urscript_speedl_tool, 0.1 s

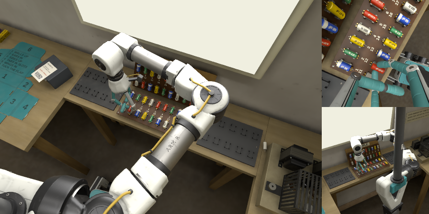R -151 829 440, 12 99 -10, -42 -4 -91, 38, tips 0 53 154, 11 4 199, -10 5 199. Base. Camera 873, -2 88 47, 100 2 0

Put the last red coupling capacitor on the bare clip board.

speedl(in_tool([-0.005, 0.004, 0.034, -0.01, -0.01, 0.04]), a=5)
rq_move(222)
set_thumb([0.000, 0.000, 0.000])
set_index([0.000, 0.000, 0.000])
set_middle([0.000, 0.000, 0.000])
set_base([0.000, 0.000, 0.00])
